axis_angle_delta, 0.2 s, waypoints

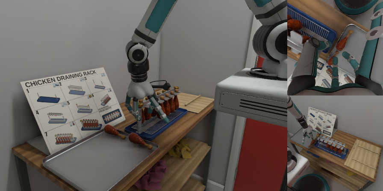R 455 146 921, 4 -22 -97, 42 89 -19, 44, tips 0 -30 147, 113 -36 129, 18 25 147, -17 24 147, -112 -36 130. Base. Camera 0 747 1234, 57 -76 -30, -79 -61 2

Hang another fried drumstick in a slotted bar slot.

position: 0.3 2.1 -3.7; rotation: -0.16 0.30 0.94 32.7; gripper: 4.6; thumb: 0.0 0.0 0.0; index: 0.0 0.0 0.0; middle: 0.0 0.0 0.0; ring: 0.0 -0.1 0.0; little: -0.1 -0.1 -0.2
base: 0.0 -0.1 0.0
